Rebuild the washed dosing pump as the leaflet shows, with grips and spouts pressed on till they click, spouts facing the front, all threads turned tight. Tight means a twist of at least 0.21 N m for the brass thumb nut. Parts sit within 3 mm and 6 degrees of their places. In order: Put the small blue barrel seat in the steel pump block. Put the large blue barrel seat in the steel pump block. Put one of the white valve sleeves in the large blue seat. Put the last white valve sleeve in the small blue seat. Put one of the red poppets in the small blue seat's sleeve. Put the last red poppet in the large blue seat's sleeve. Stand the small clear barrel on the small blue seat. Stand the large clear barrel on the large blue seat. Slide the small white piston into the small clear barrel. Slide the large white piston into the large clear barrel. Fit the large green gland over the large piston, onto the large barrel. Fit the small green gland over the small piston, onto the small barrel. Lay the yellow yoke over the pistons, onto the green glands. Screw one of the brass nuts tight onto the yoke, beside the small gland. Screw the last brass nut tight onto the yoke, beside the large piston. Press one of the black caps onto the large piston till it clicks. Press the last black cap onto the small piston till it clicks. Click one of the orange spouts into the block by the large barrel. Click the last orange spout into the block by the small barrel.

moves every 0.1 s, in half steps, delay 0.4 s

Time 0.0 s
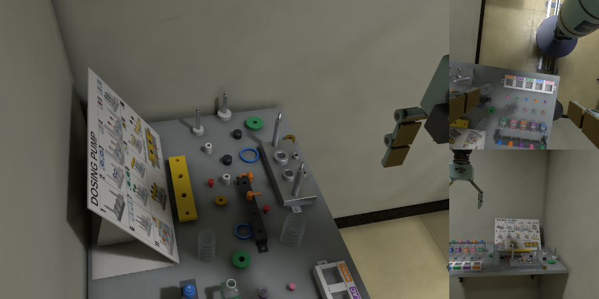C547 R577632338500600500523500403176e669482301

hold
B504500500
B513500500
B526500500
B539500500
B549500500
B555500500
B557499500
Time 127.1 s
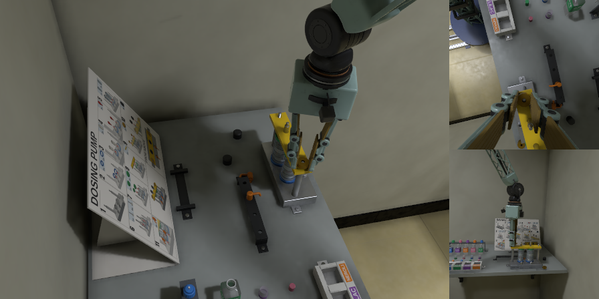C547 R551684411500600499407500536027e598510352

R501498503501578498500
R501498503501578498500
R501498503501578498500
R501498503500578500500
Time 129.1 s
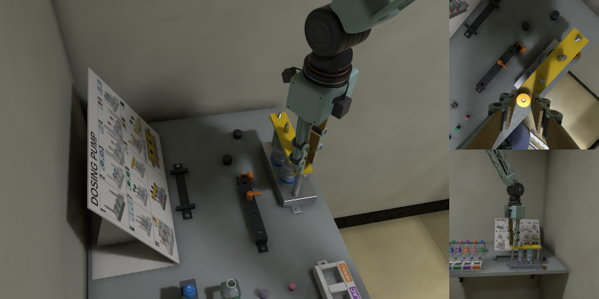C547 R551684412500600500568500574037e598509351

R500500500500420500500
R500500500500420500500
R500500500500422500500
R500500500500424500500
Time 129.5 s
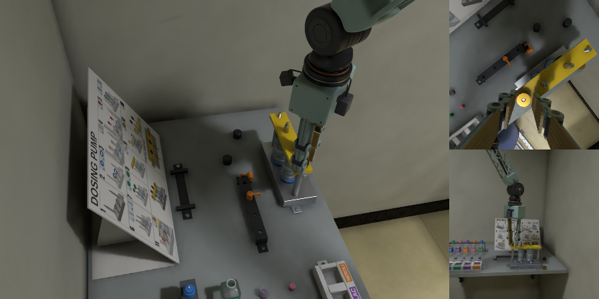C547 R551684412500600500533500594037e598509351

R500500500500422500500
R500500500500422500500
R500500500500422500500
R500500500500422500500
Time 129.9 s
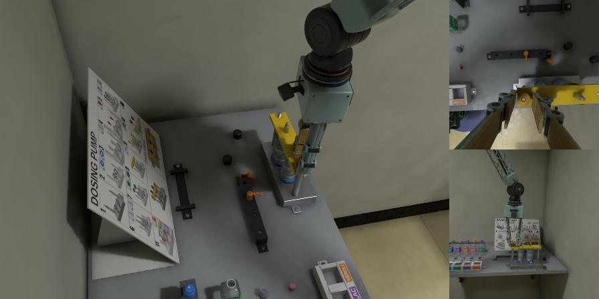C547 R551684412500600500480500598037e598509351

R500500500500422500500
R500500500500422500500
R500500500500422500500
R500500500500422500500
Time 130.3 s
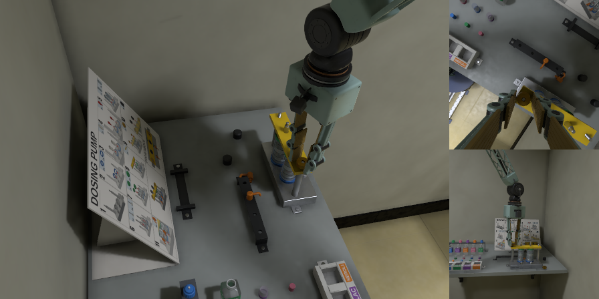C547 R551684412500600500428500570037e598509351

R500500500500422500500
R500500500500422500500
R500500500500422500500
R500500500500422500500
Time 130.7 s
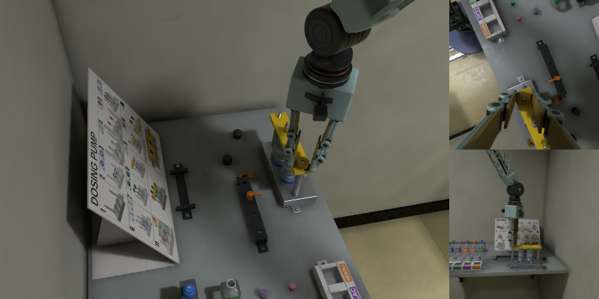C547 R551684412500600500401500517037e598509351

R500500500500422500500
R500500500500422500500
R500500500500420500500
R500500500500420500500
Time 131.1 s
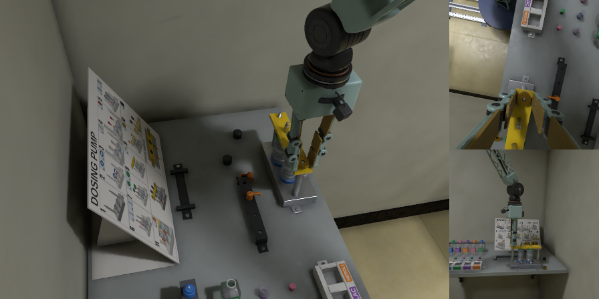C547 R551684412500600500413500451037e598509351

R500500500500420500500
R500500500500422500500
R500500500500422500500
R500500500500422500500
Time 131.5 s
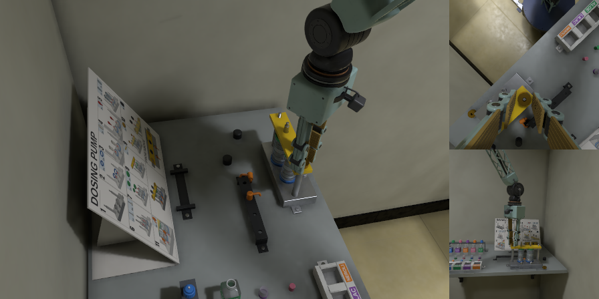C547 R551684412500600500450500413037e598509351

R500500500500422500500
R500500500500422500500
R500500500500422500500
R500500500500422500500
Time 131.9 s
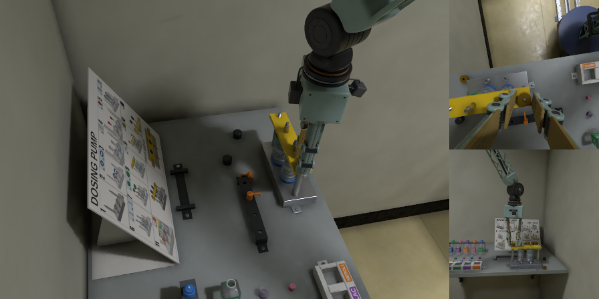C547 R551684412500600500509500400037e598509351

R500500500500422500500
R500500500500422500500
R500500500500422500500
R500500500500422500500
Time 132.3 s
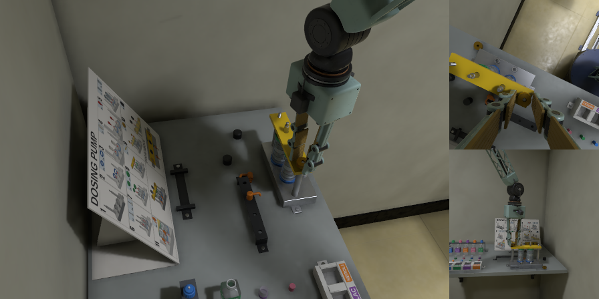C547 R551684412500600500570500428037e598509351

R500500500500424500500
R500500500500446500500
R500500500500478500500
hold
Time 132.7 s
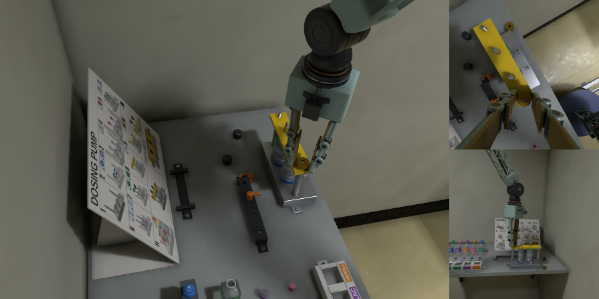C547 R551684412500600500598500481037e597509351

R500500500500502500481
hold
hold
hold
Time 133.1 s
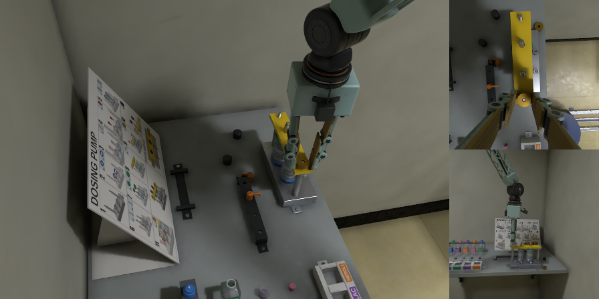C547 R551684412500600500600500505037e597509351

hold
hold
hold
R500500500500524500500
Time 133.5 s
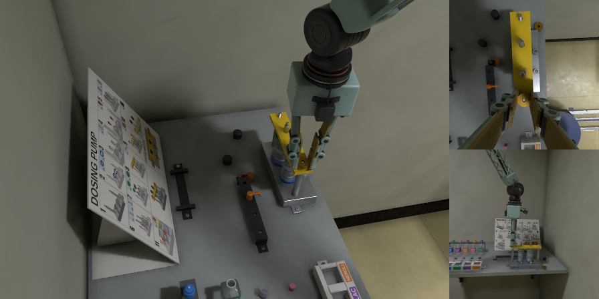C547 R551684412500600500600500505027e597509351

R500500500500556500500
R500500500500574500500
R500500500500578500500
R500500500500578500500
R499500502500578500500
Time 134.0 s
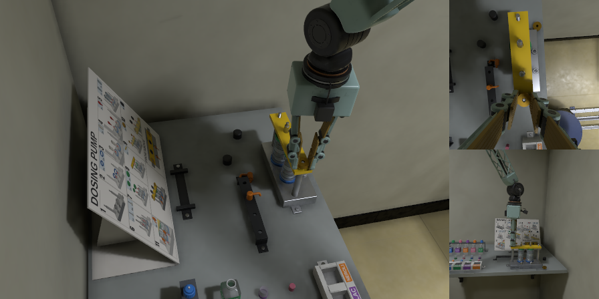C547 R551684412500600500600500491027e597509351

R499500502500578500500
R499500502500578500500
R499500502500578500500
R499500502500578500500
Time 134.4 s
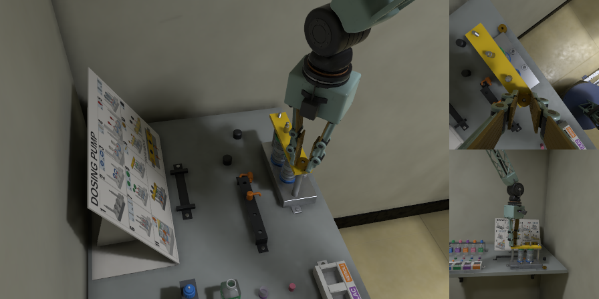C547 R551684412500600500577500436027e598510351

R499500502500578500500
R499500502500578500500
R499500502500578500500
R499498502500580500500
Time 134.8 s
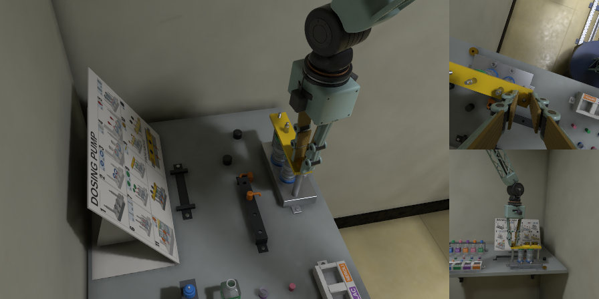C547 R551684411500600500527500404027e598509351

R498498503500580500500
R498498503500580500500
R498498503500580500500
R498498503500580500500
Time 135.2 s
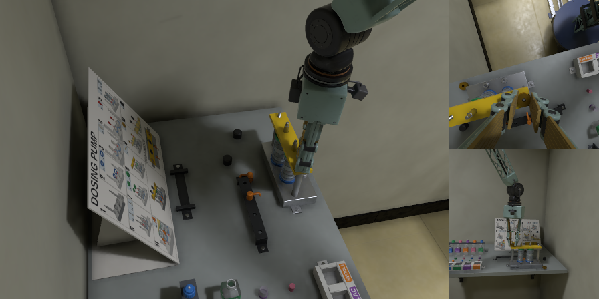C547 R551684411500600500468500405027e598509351

R498498503500578500500
R498498503500578500500
R499498504500578500500
R499498504500578500500
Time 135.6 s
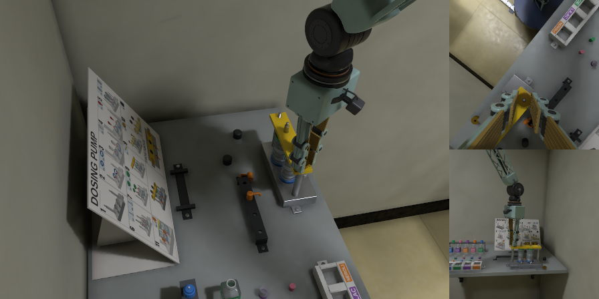C547 R551684411500600500419500442027e598509351

R499498504500578500500
R501498503502578501500
R501498503501578498500
R501498503501578498500
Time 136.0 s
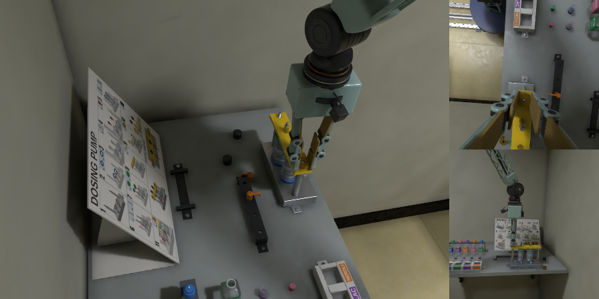C547 R551684411500600499400500499027e598510351

R501498503500578500500
R501498503500578500500
R501498503500578500500
R501498503500578500500
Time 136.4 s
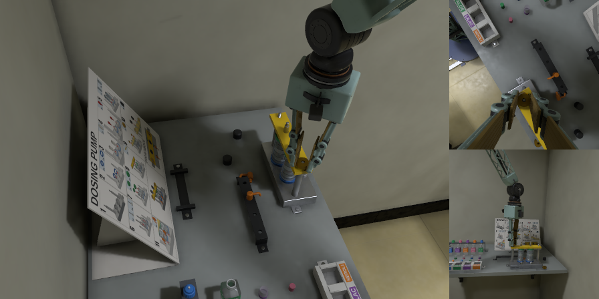C547 R551684411500600500421500562027e598509351

R501498503501576498500
R501498503501578498500
R501498503500578500500
R501498503500578500500
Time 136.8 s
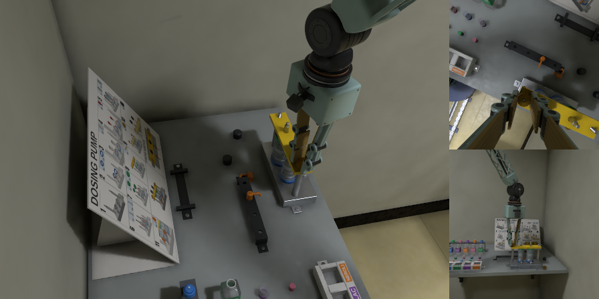C547 R551684411500600499463500593027e598509351

R501498503500578500500
R502498501500578500500
R502498501500564500500
R502498501500532500500
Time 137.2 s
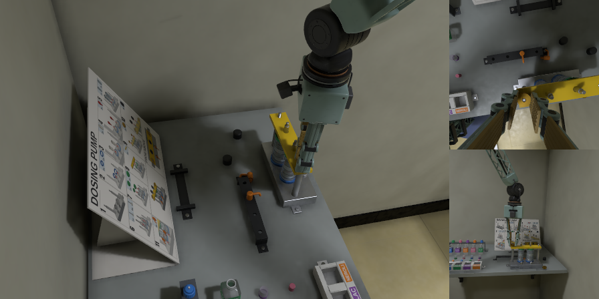C547 R551684411500600500529500596027e597510351

hold
hold
R502498501500500500510
hold
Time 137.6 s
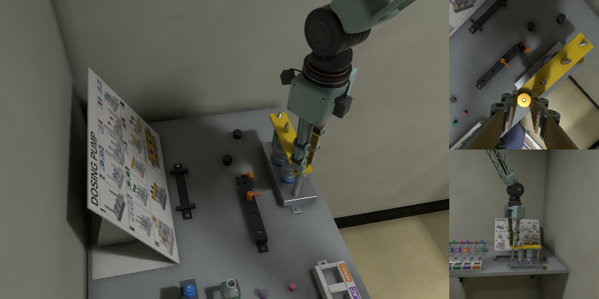C547 R551684411500600500568500574027e598509351

hold
hold
R498500499500494500500
R500500500500468500500
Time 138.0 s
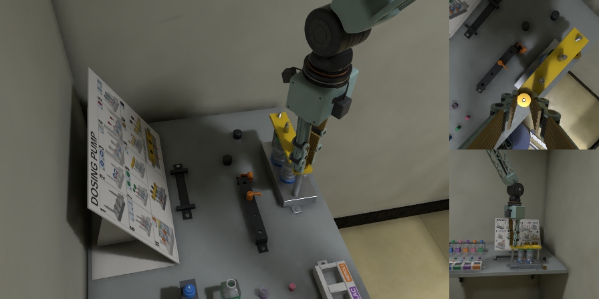C547 R551684412500600500568500573037e598509351

R500500500500438500500
R500500500500424500500
R500500500500422500500
R500500500500422500500
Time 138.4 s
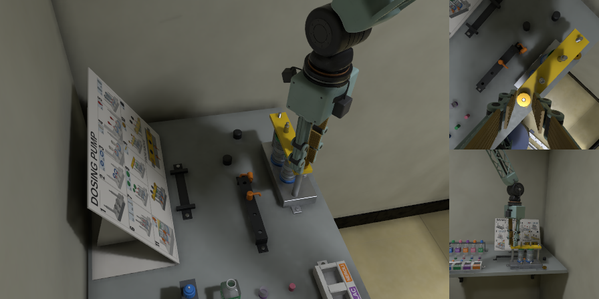C547 R551684412500600500560500580037e598509351

R500500500500422500500
R500500500500422500500
R500500500500422500500
R500500500500424500500
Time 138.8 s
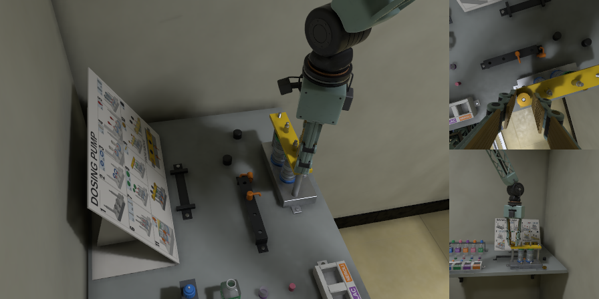C547 R551684412500600500505500600037e598509351

R500500500500422500500
R500500500500422500500
R500500500500422500500
R500500500500422500500
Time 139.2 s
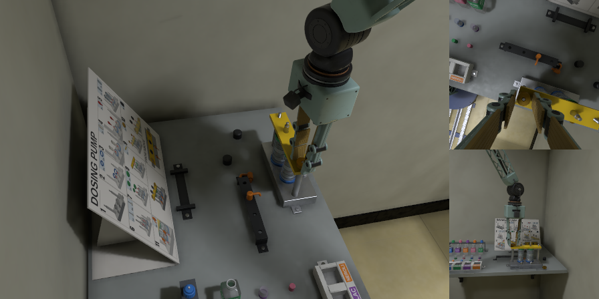C547 R551684412500600500441500581037e598509351

R500500500500422500500
R500500500500422500500
R500500500500422500500
R500500500500422500500
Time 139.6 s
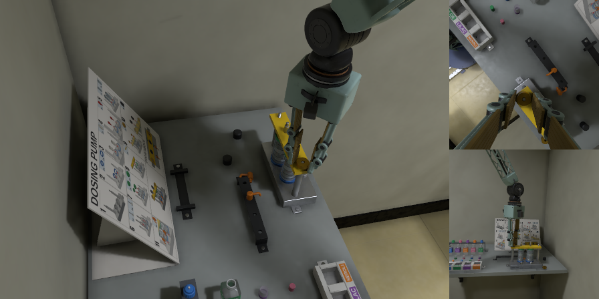C547 R551684412500600500408500540037e598509351

R500500500500422500500
R500500500500422500500
R500500500500420500500
R500500500500418500500
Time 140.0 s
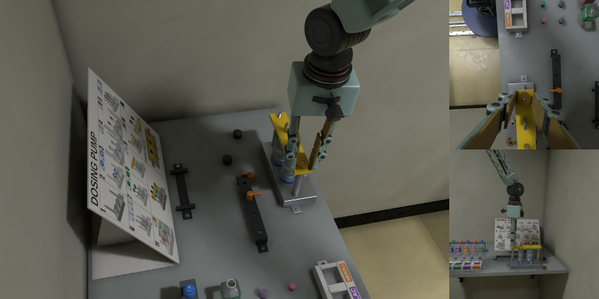C547 R551684412500600500404500473037e598509351

R500500500500418500500
R500500500500420500500
R500500500500420500500
R500500500500422500500
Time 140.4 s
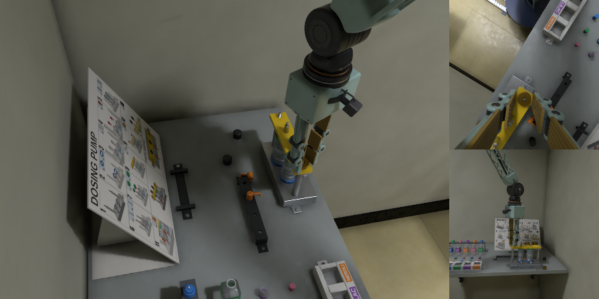C547 R551684412500600500431500427037e598509351

R500500500500422500500
R500500500500422500500
R500500500500422500500
R500500500500422500500
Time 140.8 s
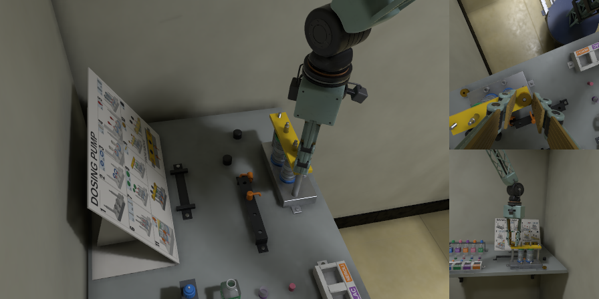C547 R551684412500600500486500401037e598509351

R500500500500422500500
R499500502500422500500
R499500502500422500500
R500500500500422500500
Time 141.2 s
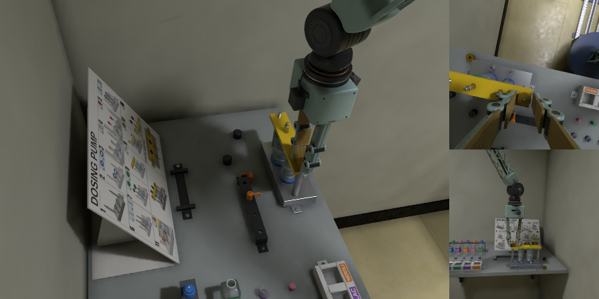C547 R551684412500600500545500411037e598509351

R501500498500422500500
R500500500500424500500
R500500500500424500500
R500500500500446500500
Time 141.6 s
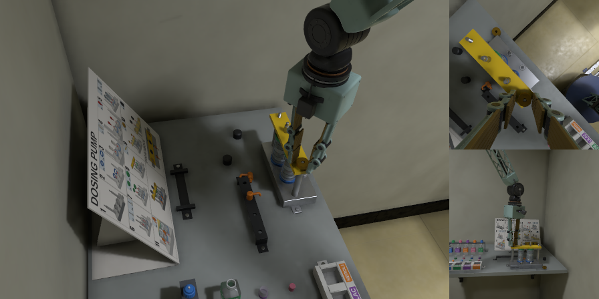C547 R551684412500600500588500452037e597510351

R500500500500478500500
hold
R500500500500500500480
hold
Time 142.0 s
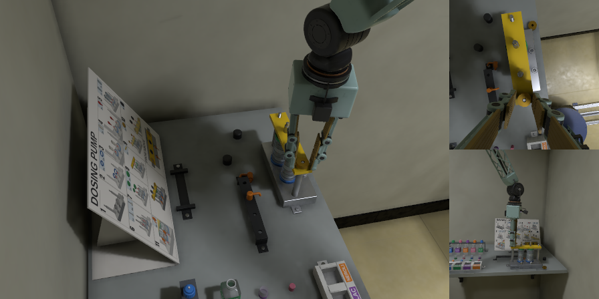C547 R551684412500600500600500503037e597509351

hold
hold
hold
hold
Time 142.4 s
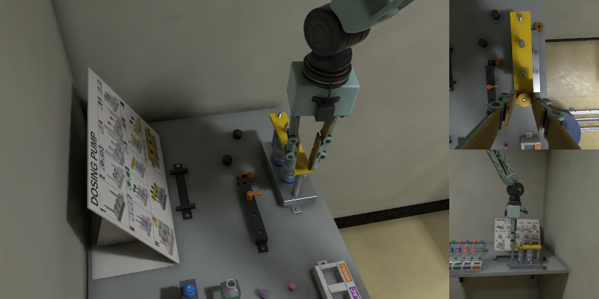C547 R551684412500600500600500505031e597509351

R500500500500502500500
R500500500500524500500
R500500500500556500500
R500500500500574500500
R500500500500578500500
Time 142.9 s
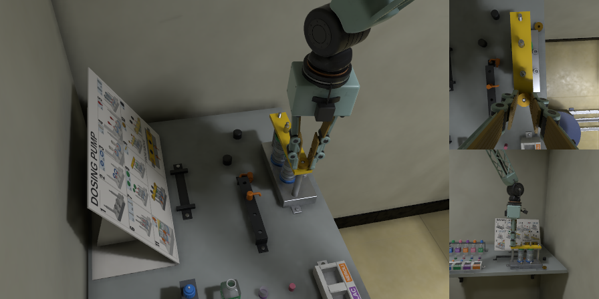C547 R551684412500600500600500502027e597509351

R500500500500578500500
R500500500500578500500
R499500502500578500500
R499500502500578500500
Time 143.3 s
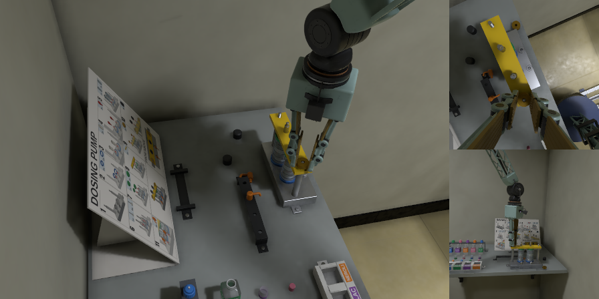C547 R551684412500600500589500455027e598509351

R499500502500580500500
R499500502500580500500
R499498502500580500500
R499498502500582500500
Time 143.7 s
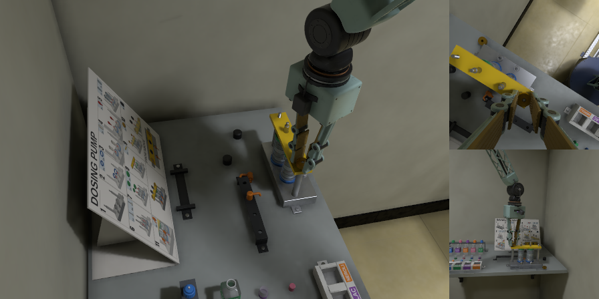C547 R551684411500600500548500412027e598509351

R499498502500582500500
R498498503500582500500
R498498503500580500500
R498498503500580500500
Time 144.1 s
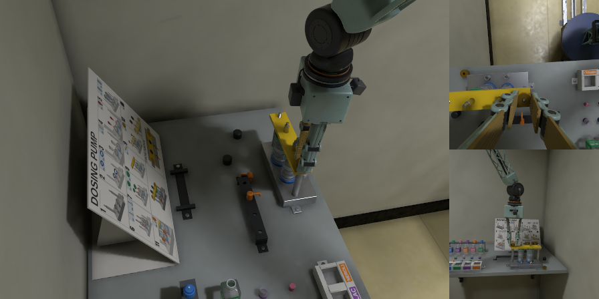C547 R552684411500600500488500401027e598509351

R498498503500582500500
R498498503500582500500
R498498503500580500500
R499498504502578501500
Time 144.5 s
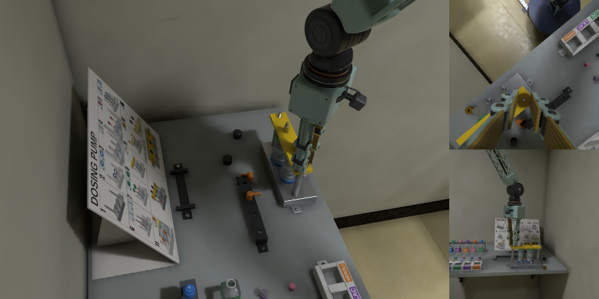C547 R551684411500600499426500432027e598509351

R499498504502578501500
R499498504502578501500
R499498504500578500500
R499498504500578500500
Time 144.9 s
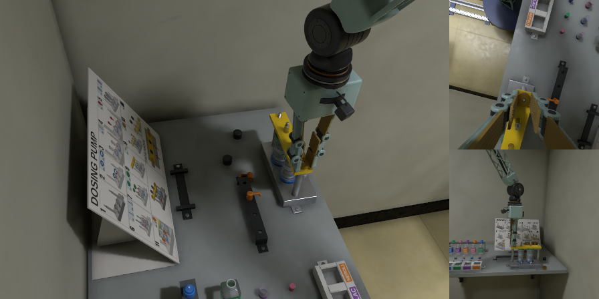C547 R551684411500600499402500480027e598510351

R499498504503578499500
R501498503503578499500
R501498503500578500500
R501498503500578500500
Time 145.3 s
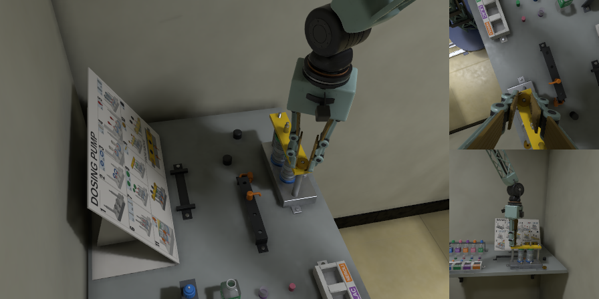C547 R551684411500600499408500539027e598510352

R501498503500578500500
R501498503501578498500
R501498503500578500500
R501498503500578500500
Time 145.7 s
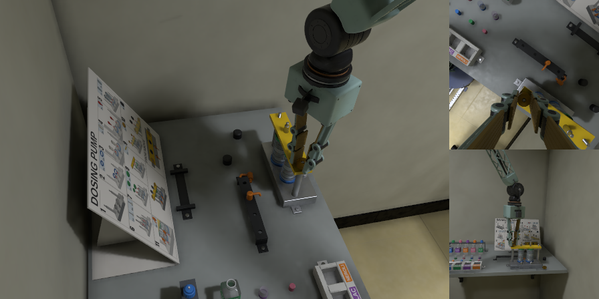C547 R551684411500600499447500585027e598509351

R501498503500578500500
R502498501500578500500
R502498501500578500500
R502498501500576500500
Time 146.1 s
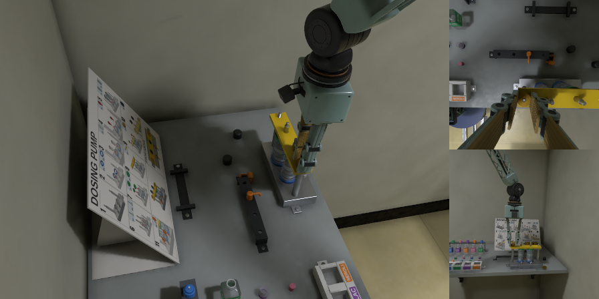C547 R551684411500600500504500600027e598510351

R502498501500554500500
R502498501500522500500
hold
hold
